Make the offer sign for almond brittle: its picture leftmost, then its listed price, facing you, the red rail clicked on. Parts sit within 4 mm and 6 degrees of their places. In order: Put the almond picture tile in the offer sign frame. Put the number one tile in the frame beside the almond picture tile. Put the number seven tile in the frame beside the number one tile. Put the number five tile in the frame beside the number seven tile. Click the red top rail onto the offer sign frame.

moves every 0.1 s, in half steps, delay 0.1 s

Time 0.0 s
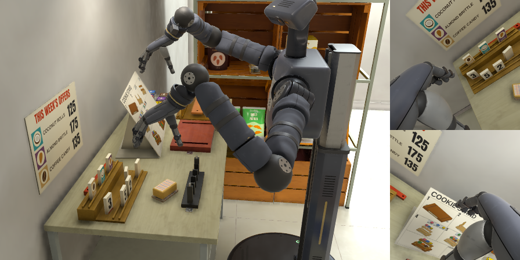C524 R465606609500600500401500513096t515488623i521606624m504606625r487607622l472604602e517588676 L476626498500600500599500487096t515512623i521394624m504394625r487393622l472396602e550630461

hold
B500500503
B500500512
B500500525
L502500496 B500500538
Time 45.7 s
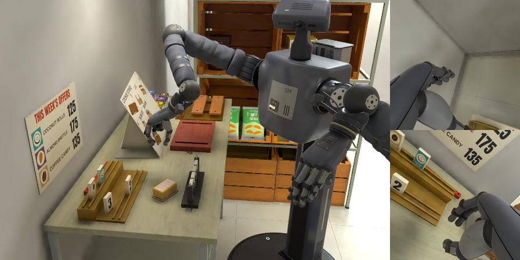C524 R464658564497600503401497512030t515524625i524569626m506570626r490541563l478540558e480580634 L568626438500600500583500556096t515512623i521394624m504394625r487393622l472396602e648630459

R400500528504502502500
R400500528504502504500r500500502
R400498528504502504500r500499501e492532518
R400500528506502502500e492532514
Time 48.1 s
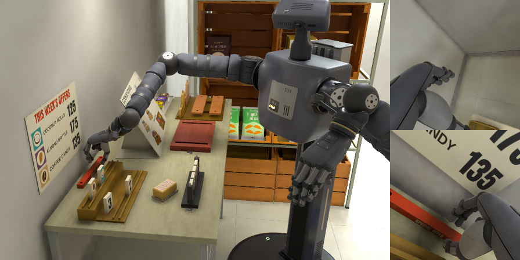C524 R406683570480598503403480515029t515525625i524569626m506569626r490540566l478540559e473607629 L568626438500600500583500556096t515512623i521394624m504394625r487393622l472396602e648630459

R496502472
hold
hold
hold
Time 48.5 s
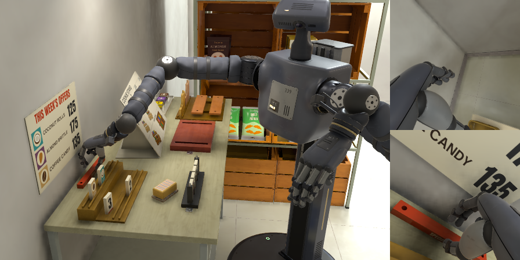C524 R405684565480598503403479515029t515525625i524569626m506569626r490540566l478540559e473608626 L568626438500600500583500556096t515512623i521394624m504394625r487393622l472396602e648630459

R500506500
R500514500
R500522502
R500522502
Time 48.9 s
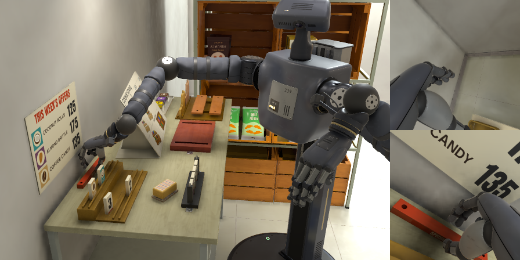C524 R405686565480598503403479515029t515525625i524569626m506569626r490540566l478540559e473610625 L568626438500600500583500556096t515512623i521394624m504394625r487393622l472396602e648630459

R500516500500500498500
R500508500498500494500
R504504500498500488500
R506504500498500484500
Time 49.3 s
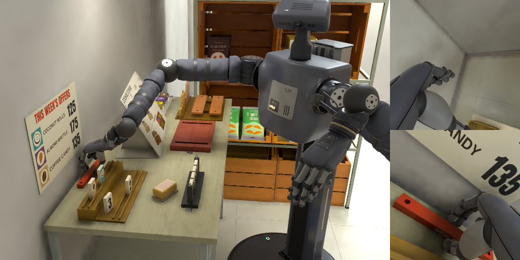C524 R405688565483598502403483515028t514526624i524569626m506569626r490540566l478540559e473611625 L568626438500600500583500556096t515512623i521394624m504394625r487393622l472396602e648630459

R508504500498500484500t501499500
R508502500498500484500t501498500
R506500498498498488500
R502500500498498494500t500499500
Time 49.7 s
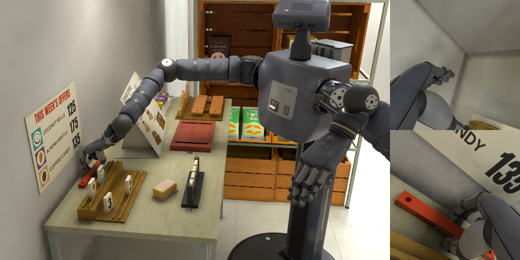C524 R407689565495600501401495515029t515525624i524569626m506569626r490540566l478540559e473611625 L568626438500600500583500556096t515512623i521394624m504394625r487393622l472396602e648630459

R496498500500500494500
R492498502500500492500
hold
R498500500
